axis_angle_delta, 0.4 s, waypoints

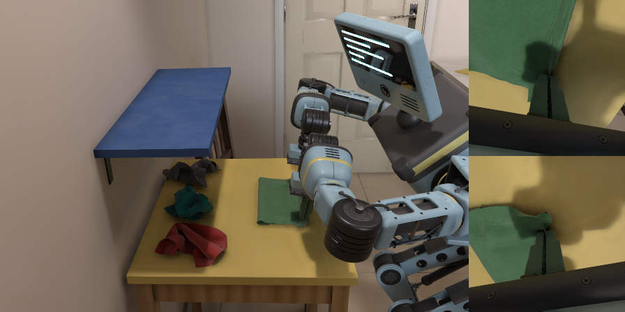R 467 -69 19, 19 1 -98, -98 1 -19, 2. L 468 104 17, 19 0 -98, -98 -1 -19, 2. Base. Camera 561 1156 715, 8 -90 -44, -100 -6 -5

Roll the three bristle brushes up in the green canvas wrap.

right position: 0.0 0.0 0.0; gripper: 1.2
left position: 0.0 0.0 0.0; gripper: 1.7
